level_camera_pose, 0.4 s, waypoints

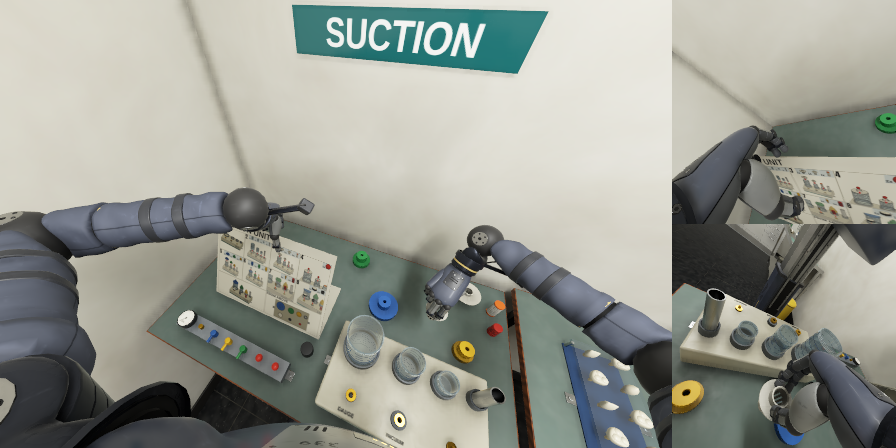R 282 605 252, 0 100 1, -74 0 -67, 22, tips 15 26 124, 25 63 126, 6 63 125, -10 41 57, -22 41 52. L -155 458 388, 0 100 0, 16 0 -99, 64, tips 15 -7 125, 24 -86 125, 6 -86 125, -10 -41 66, -21 -39 60. Base. Camera 1540, 0 73 68, 100 0 0
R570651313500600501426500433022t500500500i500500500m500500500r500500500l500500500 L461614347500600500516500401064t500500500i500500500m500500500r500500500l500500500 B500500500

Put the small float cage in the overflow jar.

R559639298499600501426500432008t502519495i498490497m500492497r499501499 Ll501500500 B500500499
